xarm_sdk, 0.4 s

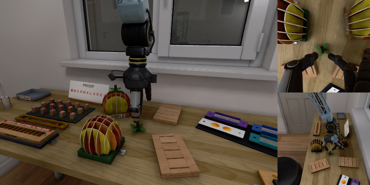R 599 -348 76, -1 0 -100, 97 -26 -1, 30, tips 0 -29 176, 30 122 159, 0 24 178, -30 125 157. Camera 87 -297 344, 93 -10 -34, -11 -99 0
arm.set_servo_cartesian([599.1, -347.9, 75.8, -179.7, 0.0, 75.1])
arm.set_gripper_position(167)
arm.move_thumb(0.0, -29.4, 175.6)
arm.move_index(30.3, 122.5, 159.0)
arm.move_middle(0.0, 23.8, 177.8)
arm.move_ring(-30.3, 124.5, 157.0)

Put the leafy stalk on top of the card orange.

arm.set_servo_cartesian([597.8, -347.3, 43.9, -179.7, 0.0, 75.6])
arm.set_gripper_position(175)
arm.move_thumb(0.0, -29.0, 176.0)
arm.move_index(30.3, 125.2, 157.0)
arm.move_middle(0.0, 26.6, 178.3)
arm.move_ring(-30.3, 124.8, 157.1)
